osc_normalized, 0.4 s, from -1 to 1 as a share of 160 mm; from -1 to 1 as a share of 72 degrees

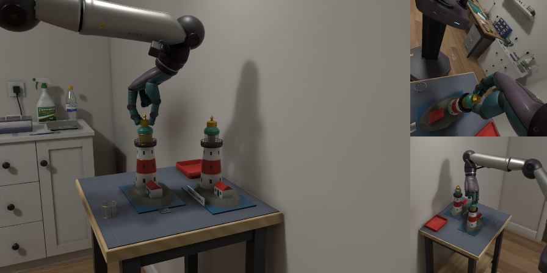R 613 39 192, 0 0 -100, -74 67 0, 19, tips 15 28 125, 24 62 126, 6 63 126, -10 43 56, -22 42 51. Base. Camera 470 -853 346, 31 92 -22, 95 -32 1

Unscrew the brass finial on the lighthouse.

[0.002, 0.003, 0.001, 0.000, -0.003, -0.475, 0.30, 0.000, -0.033, -0.002, -0.002, 0.059, -0.004, 0.000, 0.052, -0.004, 0.001, -0.014, 0.030, -0.001, -0.005, 0.025, 0.000, 0.000, 0.000]
